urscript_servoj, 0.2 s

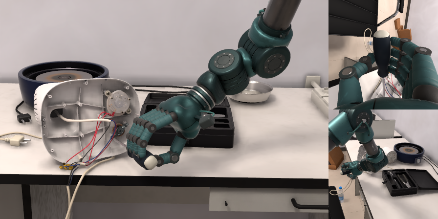R joints -22 50 110 -58 18 -67, 377 434 87, -41 70 -58, -12 59 80, 24, tips 0 -24 145, 35 19 146, 12 19 146, -12 18 146, -35 16 146. Camera -571 403 510, 94 -1 -33, 0 -100 2
servoj([-0.3805, 0.8751, 1.9178, -1.0066, 0.3131, -1.1677])
rq_move(206)
set_thumb([0.000, -0.024, 0.145])
set_index([0.035, 0.019, 0.146])
set_middle([0.012, 0.019, 0.146])
set_ring([-0.012, 0.018, 0.146])
set_little([-0.035, 0.016, 0.146])

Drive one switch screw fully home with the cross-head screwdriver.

servoj([-0.3406, 0.9351, 1.9185, -1.1100, 0.2736, -1.2099])
rq_move(236)
set_thumb([0.000, 0.004, 0.133])
set_index([0.035, 0.006, 0.142])
set_middle([0.012, 0.005, 0.140])
set_ring([-0.012, 0.007, 0.143])
set_little([-0.035, 0.005, 0.142])
